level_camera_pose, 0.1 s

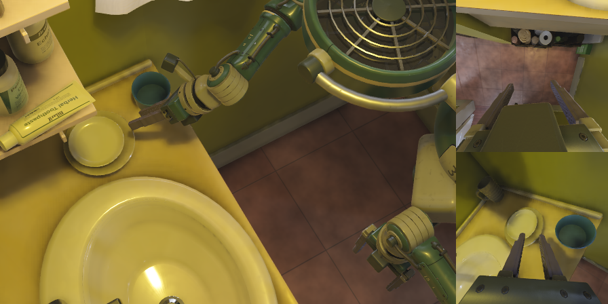R -105 1265 619, -71 71 4, 44 40 81, 30. L 340 1290 336, 0 100 0, -63 0 78, 80. Camera 2167, 5 92 40, 100 -5 0
R474816405429571504544540581030 L585822334500600500437500578080

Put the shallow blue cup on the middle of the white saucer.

R475816408427568502531530590030
